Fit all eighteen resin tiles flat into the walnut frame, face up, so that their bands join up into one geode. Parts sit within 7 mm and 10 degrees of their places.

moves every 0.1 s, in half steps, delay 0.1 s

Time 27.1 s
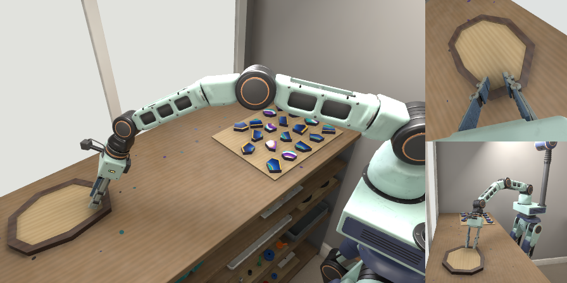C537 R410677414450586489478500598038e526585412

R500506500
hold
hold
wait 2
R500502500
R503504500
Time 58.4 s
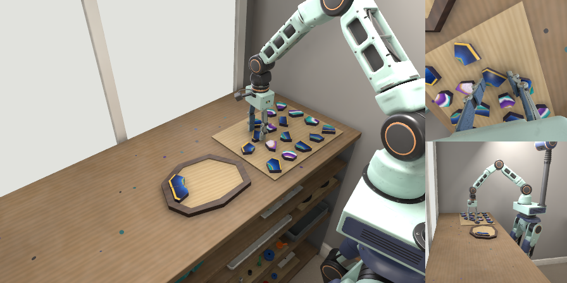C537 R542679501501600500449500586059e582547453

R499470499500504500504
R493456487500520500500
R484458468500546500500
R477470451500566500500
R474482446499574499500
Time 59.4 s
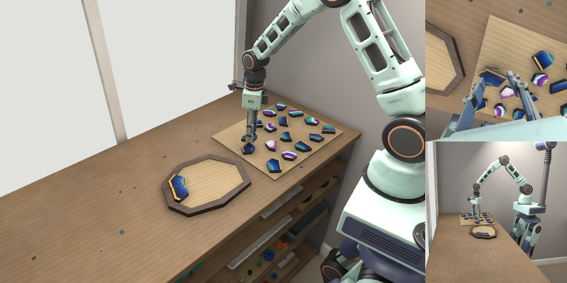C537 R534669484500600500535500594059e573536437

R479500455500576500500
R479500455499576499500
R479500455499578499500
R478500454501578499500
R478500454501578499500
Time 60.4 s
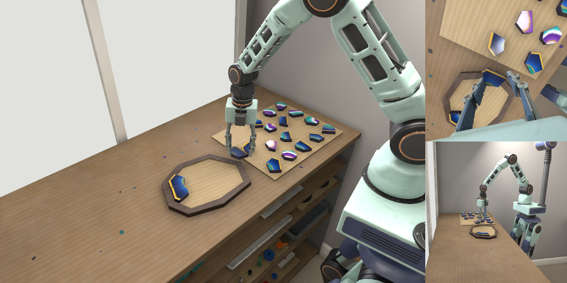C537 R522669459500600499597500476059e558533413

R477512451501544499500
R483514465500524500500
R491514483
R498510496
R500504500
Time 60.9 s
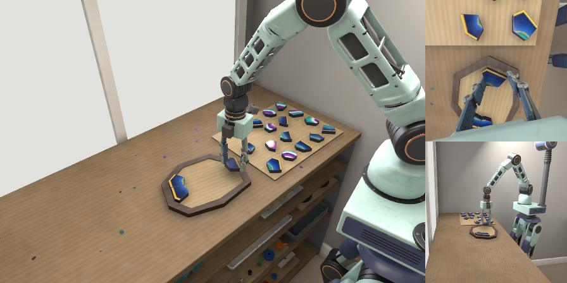C537 R516672447500600500583500444059e554535405

R500500500500500500500
hold
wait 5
R499502501
R499506501
R499510501
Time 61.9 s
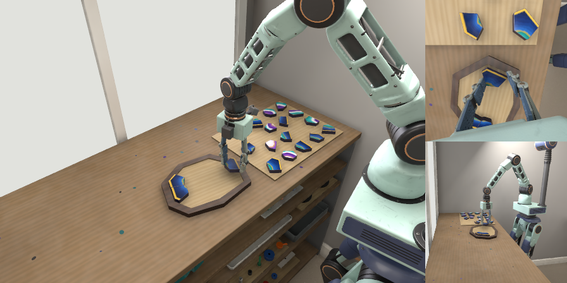C537 R516673448500600499583500444059e553535405

R500510500
R500510500
R500512500
R501512501
R503510503
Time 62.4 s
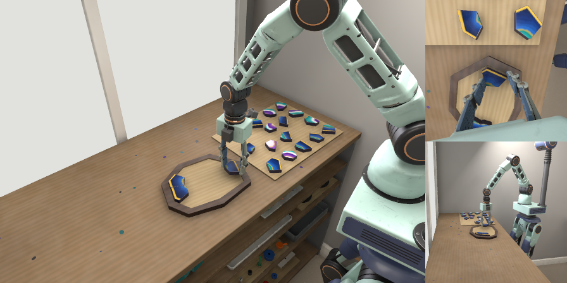C537 R516676448500600499583500444059e552537406

R504510501
R504508501
R501504501
hold
hold
R500500500500502500510
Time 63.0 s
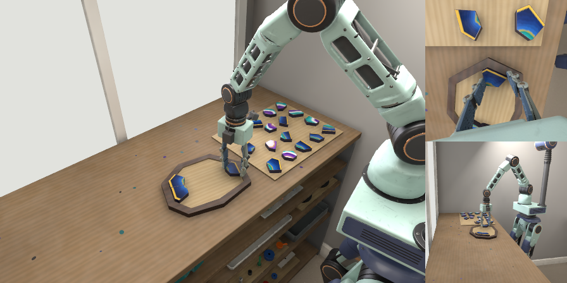C537 R517678448500600499583500444059e551538408

R500500500500502500507
hold
hold
hold
hold
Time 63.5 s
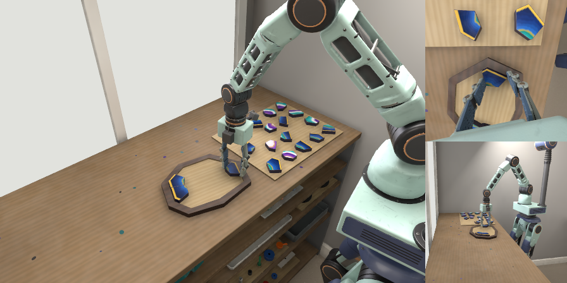C537 R517678448500600499582500443060e551538408

hold
hold
R500498500
R501480501
R509462505500502500500
R539456523500510500500
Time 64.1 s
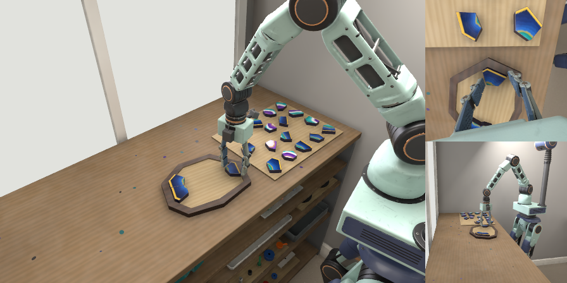C537 R517675449499600500582500443066e552537407

R575464543500518500500
R598478560500526500500
R608492566500532500500
R609498568499536499500
R609500568499538499500
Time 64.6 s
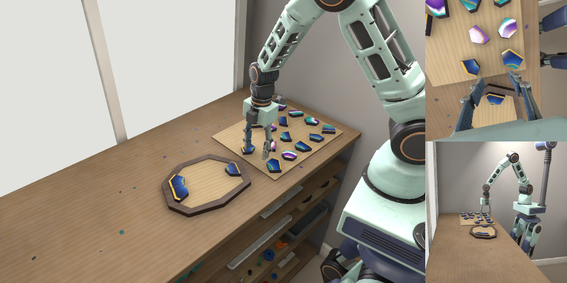C537 R540668462499600500567501426066e562530412

R611500566501538499500
R609500565501540499500
R608500566501542499500
R611502569501542499500
R609500568500540500500e518518550
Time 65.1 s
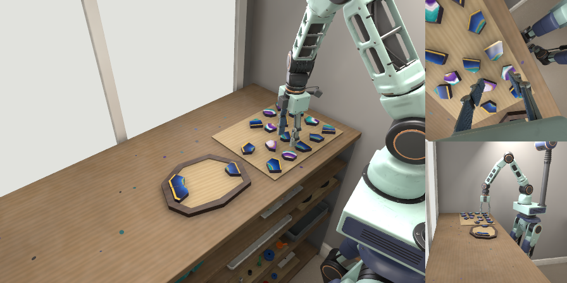C537 R569668481499600500535500407066e571530424

R611500569500540500500e520522552
R609500568500538497500e526524554
R611500566500536497500e530526559
R608502566501532499500
R604508565501528499500
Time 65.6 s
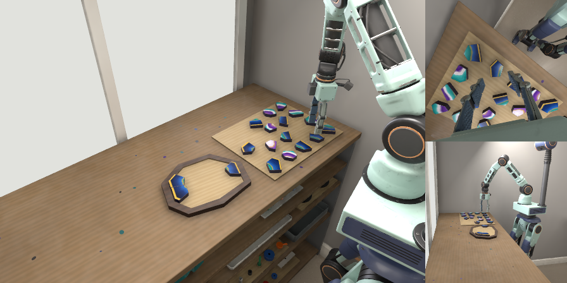C537 R599668499499600499500499400066e578536439

R583516551501520499500
R559524537501512499500
R529522519
R510516507
R501508501
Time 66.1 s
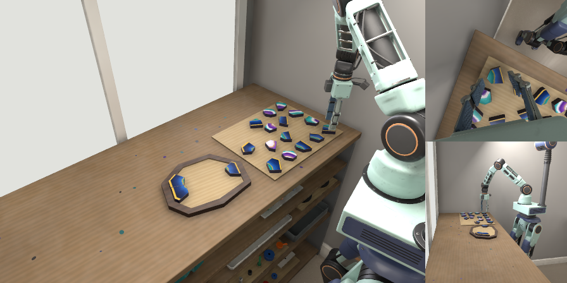C537 R616673510500600500487500401066e585544452

hold
hold
R499500499
hold
hold
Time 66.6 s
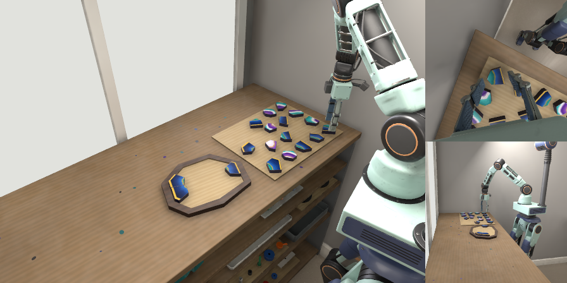C537 R616674509500600500487500401066e585544453

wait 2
R499508504500502500500
R499516507
R500520506
R500518503
R500514500
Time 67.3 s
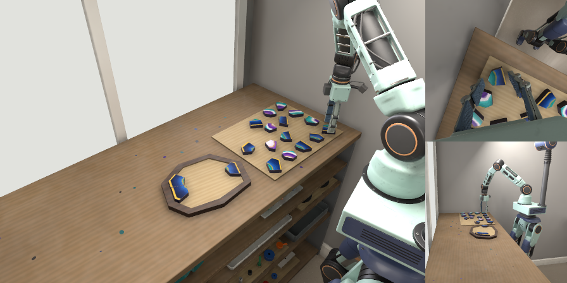C537 R616677511500600500487500401066e585546454

R500510500
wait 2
R500500500
hold
R500500500500500500476
hold
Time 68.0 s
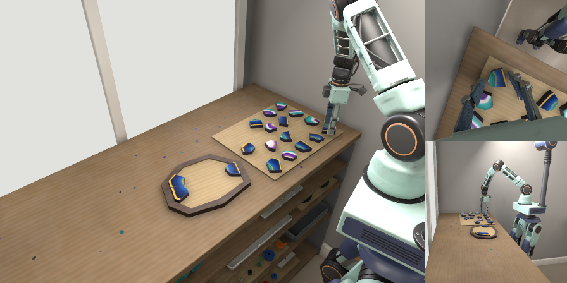C537 R616679511500600500487500401066e585548456

hold
hold
hold
hold
R500496500500500500493
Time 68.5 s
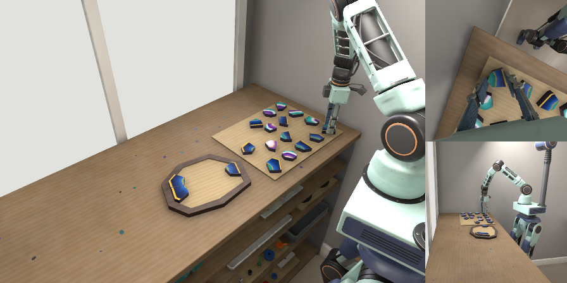C537 R616679511500600500487500401047e585548456

R500480500500498500500
R491460497500494500504
R460452481500474500500
R425458462499452501500
R401474450499436501500
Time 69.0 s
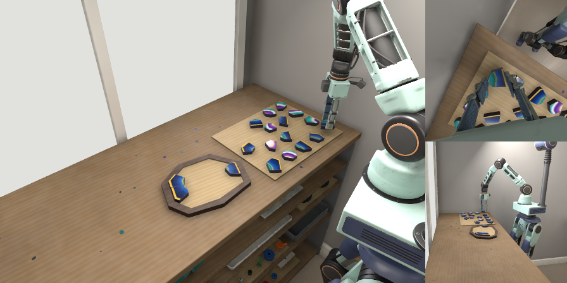C537 R610671508500600501500501400047e584542451

R395490448500428500500
R398498450500424500500
R401500450499422501500
R407500453497422500500
R410500456499422501500
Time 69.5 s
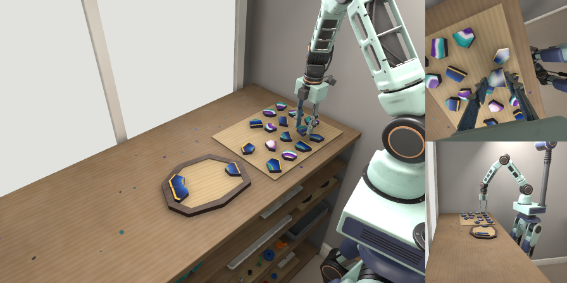C537 R583669494500600500564500424047e579533437

R411500457499422501500
R413500459499422501500
R414500457499422501500
R414500457499422501500
R414500457500422500500
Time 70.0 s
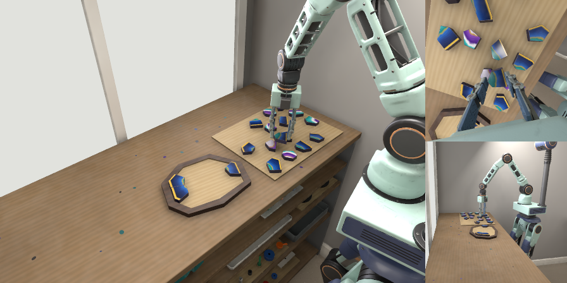C537 R559669482500600499599500487047e575530430

R411500457499424501500
R410500456499424501500
R408500454499424501500
R401500453500422503500
R398500450500424500500
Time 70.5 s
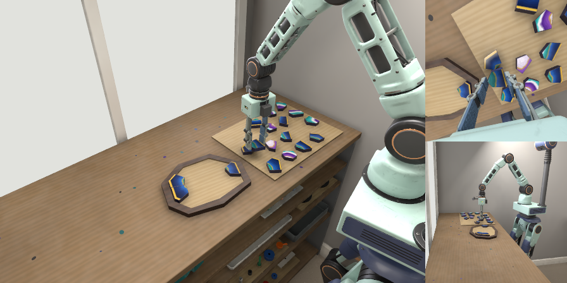C537 R534669470500600499582500557047e570531426

R394502446500428500500
R395504448499436501500
R415510458500454503500
R441514472500474503500
R468514484
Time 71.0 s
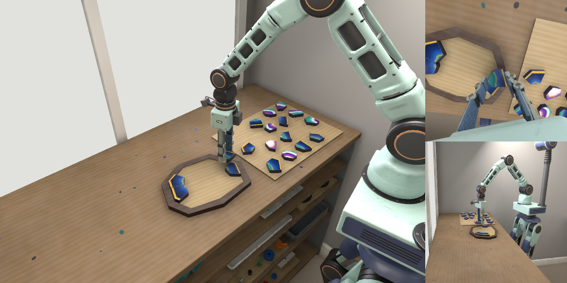C537 R508670457501600500539500592047e560537423

R489512495
R497508500
R500502500500500500500
hold
hold
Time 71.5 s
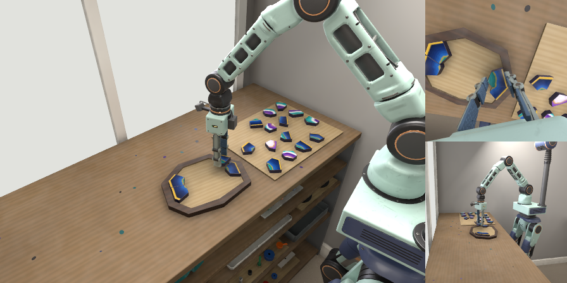C537 R506672456500600500537500593047e557539423

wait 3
R500502500
R499506501
R497508500
R497510500
R500510500
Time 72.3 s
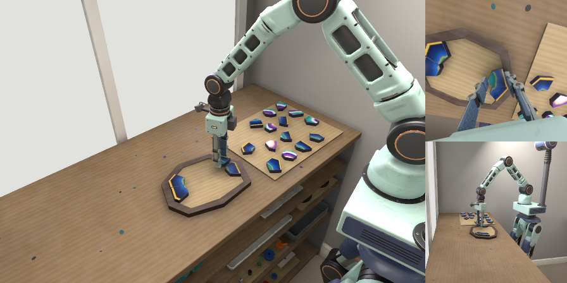C537 R505673456500600500537500593047e557540424

R500510500
R501510501
R503510500
R504512501
R504512501
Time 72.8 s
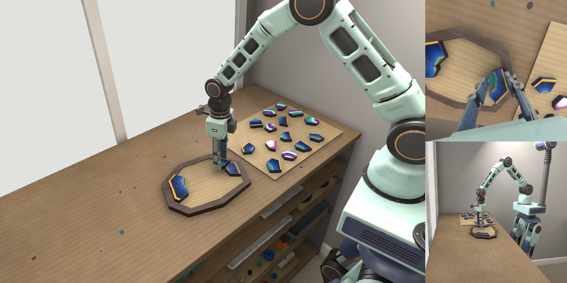C537 R506676456500600500537500593047e556541424

R503508500
hold
R500500500
hold
hold
R500500500500500500510
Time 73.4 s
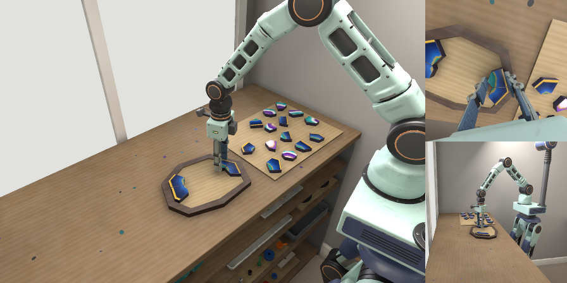C537 R506678456500600500537500593047e555542425

R500500500500500500506
hold
hold
R501490501
R504472501
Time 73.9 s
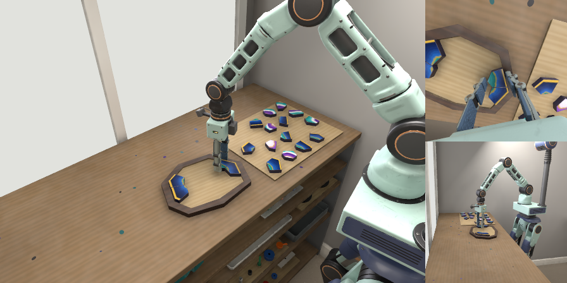C537 R506678456500600500537500593053e555542425

R524458509
R562458525500502500500
R594470540500504500500
R612486548499506499500
R616496549499506499500
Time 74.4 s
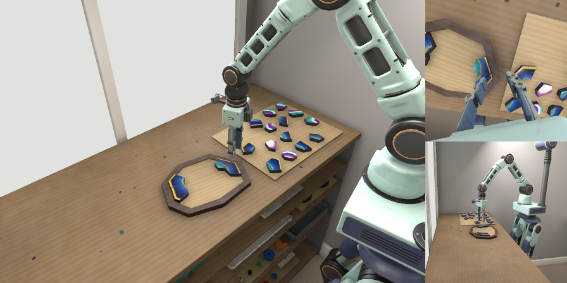C537 R521669462500600500539500592053e565534425

R617500551499506499500
R619500549500506500500
R620500551500506500500
R617500551501506499500
R617500551500506497500
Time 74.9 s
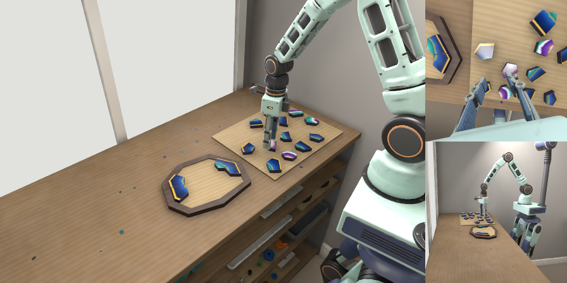C537 R553668476499600499544501590053e581529432

R619500549500506497500
R619500549500506500500
R617502551500506500500
R617504551
R602512544501504499500
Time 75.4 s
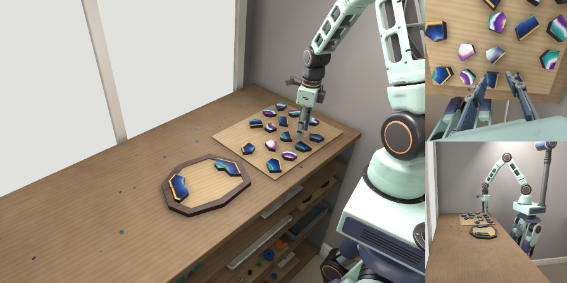C537 R586669490500600499549501587053e597528438

R574520532
R547524520
R520520511
R504512504
hold
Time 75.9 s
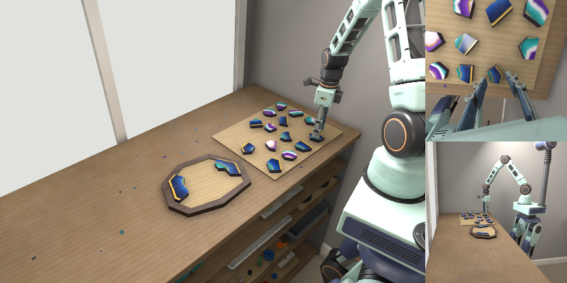C537 R601674496500600500550500587053e605532445

hold
hold
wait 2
R501508499
R500516497
R499520499
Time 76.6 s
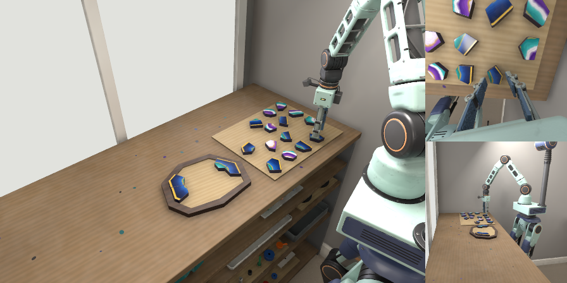C537 R600674496500600500550500587053e605533446

R500518500
R500514500
R500510500
hold
hold
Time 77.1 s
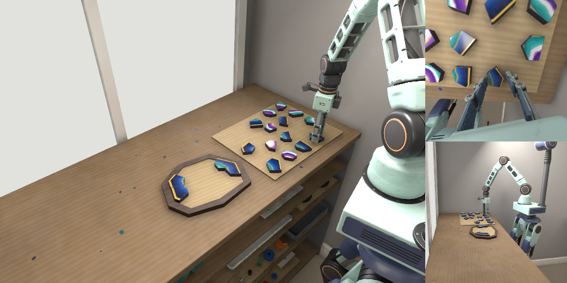C537 R600679496500600500550500587053e604535449

hold
R500500500500500500483
hold
hold
hold
R500500500500500500492
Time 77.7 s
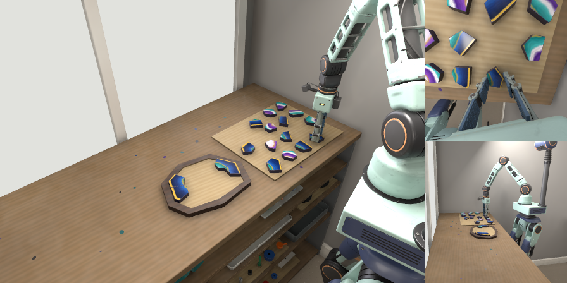C537 R600679496500600500550500587040e604535449

hold
R500490500
R499470499500500500504
R477456492500496500500
R443452482499492499500
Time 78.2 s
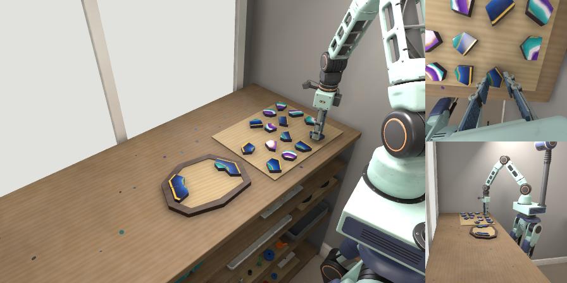C537 R600675496500600500550500587040e605533447

R412466471499486499500
R391484463500482500500
R383496461499480501500
R380498461499478501500
R383500461500476500500
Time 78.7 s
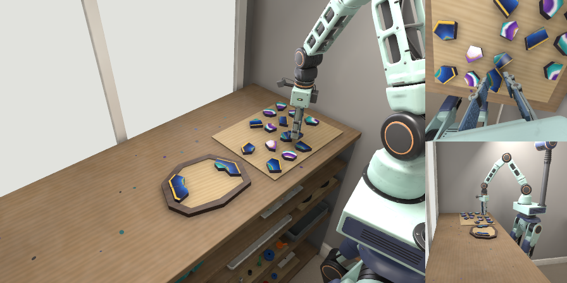C537 R573669487501600500536500593040e594529438

R383500461500476500500e441506480
R383500461499476501500
R382500462499474501500
R383500461501474501500
R383500461501476501500
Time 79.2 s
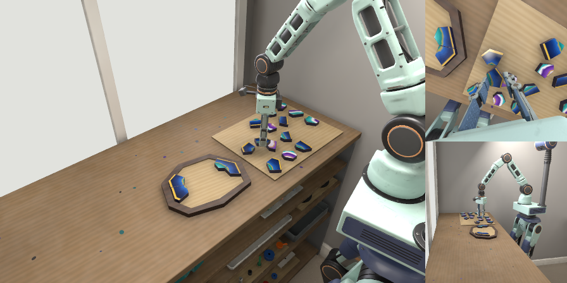C537 R541668476501600499513500599040e579531434

R381500459499476501500
R383500464499478501500
R384502462501480501500
R386504461501482501500
R400508466500486503500
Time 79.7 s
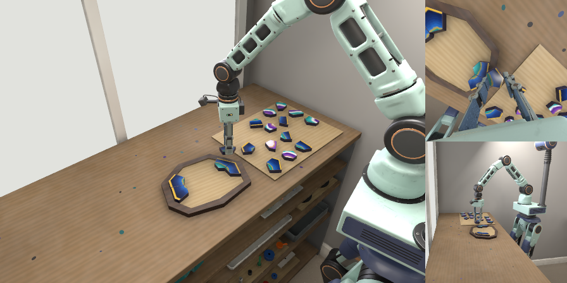C537 R510669465501600500492500600040e564538431

R426514477499492501500
R456516486499496501500
R479514494
R494508500501500501500
hold
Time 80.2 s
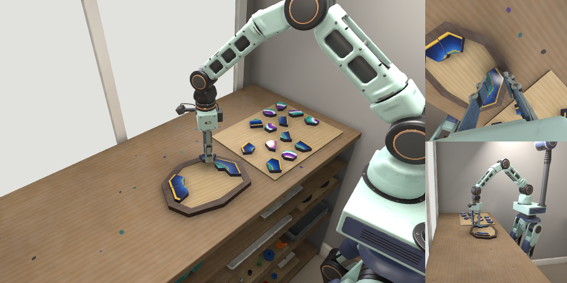C537 R495672460501600499487501599040e554546430

hold
hold
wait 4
R500502500
R500504500500498500500
R500506500
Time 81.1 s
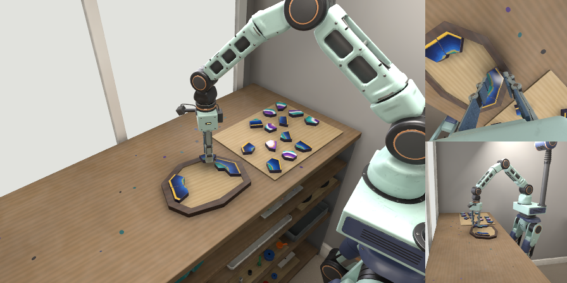C537 R495673461501600500487500599040e554546429

R501508499
R501510499
R500512500
R499512501
R500510503
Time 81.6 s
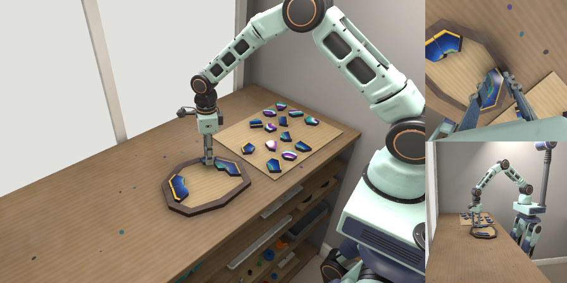C537 R495675460501600500486500599040e553547430

R503510503
R503510503
R503510503
hold
hold
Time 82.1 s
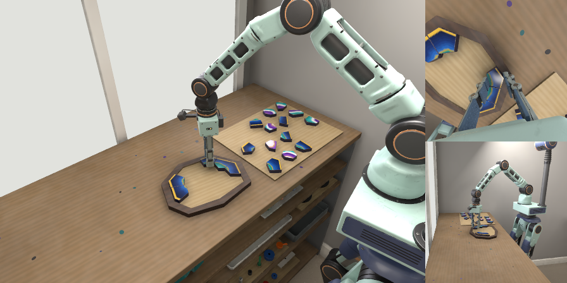C537 R496678461501600500486500599040e553548431

R500500500
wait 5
R500500500500500500514
hold
hold
hold
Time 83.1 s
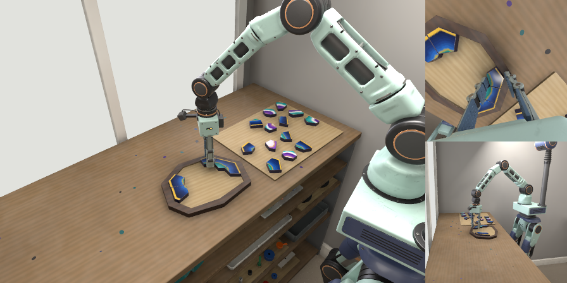C537 R496678461501600500486500599053e553548431

hold
hold
R501488501
R504468501500502500500
R526456511500514500500
R564460528500536500500
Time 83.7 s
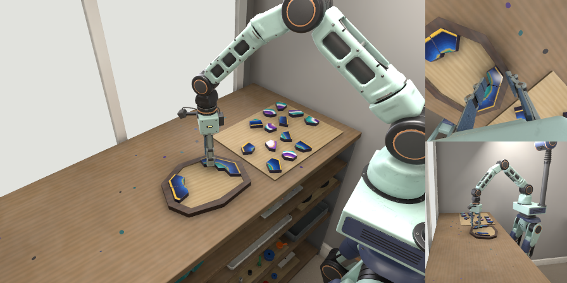C537 R496675461501600500487500599054e554546430

R593472544500556500500
R609486551500570500500
R609496551500576500500
R607500549499578499500
R602500547499578499500
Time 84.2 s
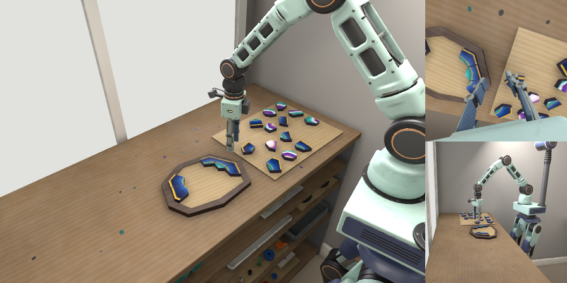C537 R520668472500600500538500592054e566536430

R602500547501580499500
R602500547501578499500
R606500548499578499500
R607502549499576499500
R609506551501570499500
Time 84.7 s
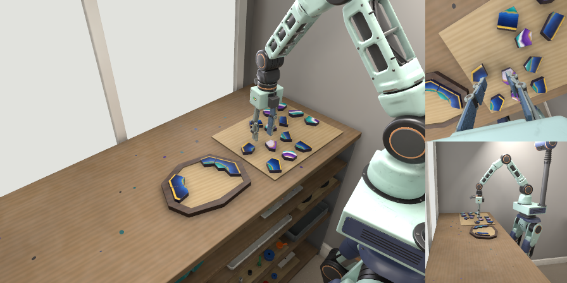C537 R548668485500600499591501542054e574533433

R597514543501554499500
R573522533501534499500
R543524521501518499500
R517518508
R504512501
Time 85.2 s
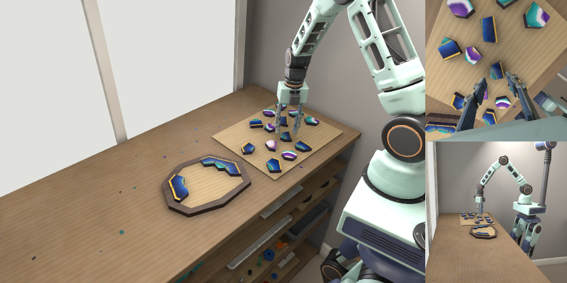C537 R570672496499600500600501499054e580535440

hold
hold
hold
hold
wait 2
R497508500
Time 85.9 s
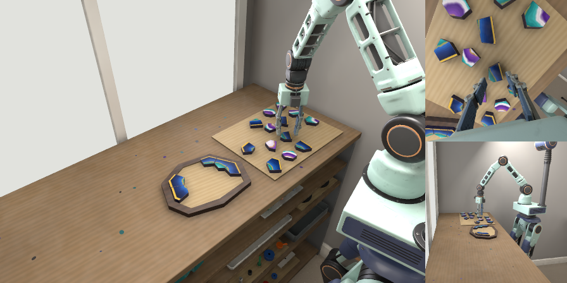C537 R571674496500600500600500499054e580536441

R497514500
R499518501
R500518500
R500514500
R500510500
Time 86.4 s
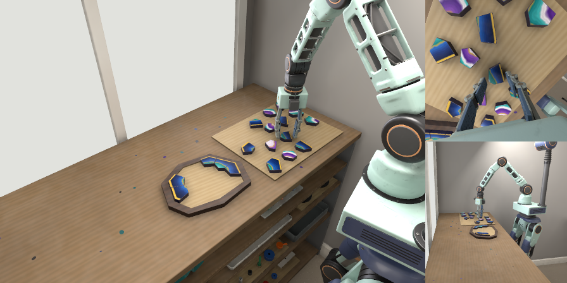C537 R570678496500600500600500499054e579538443

hold
hold
hold
R500500500500500500484
hold
